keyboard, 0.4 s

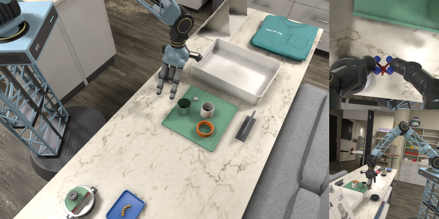R 34 725 709, -2 100 -4, -42 -5 -91, 19, tips 0 -24 176, 30 110 168, 0 18 178, -30 110 168. Camera 808, -2 80 59, 100 2 0

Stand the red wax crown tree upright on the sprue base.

> a3 r3 w7 k1 q3 l5 x15
